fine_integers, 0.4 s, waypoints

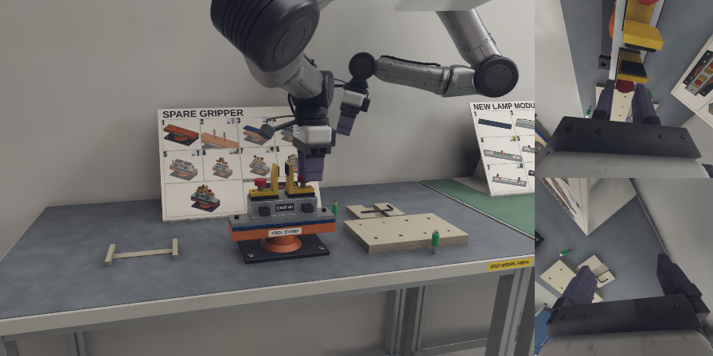R 189 -233 209, 23 0 -97, 0 -100 0, 94. L 251 113 165, 0 0 -100, 41 -91 0, 30. Base. Camera 179 923 392, 19 -94 -28, -98 -20 0
18861,-23321,20893,31182,-18,3564,9400,25052,11257,16479,-30690,-6497,21,2978,0,0,0

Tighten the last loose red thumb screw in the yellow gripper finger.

18859,-23318,20882,31182,-18,3566,9400,25829,10497,16471,-25676,-18081,-45,0,13,4,-3
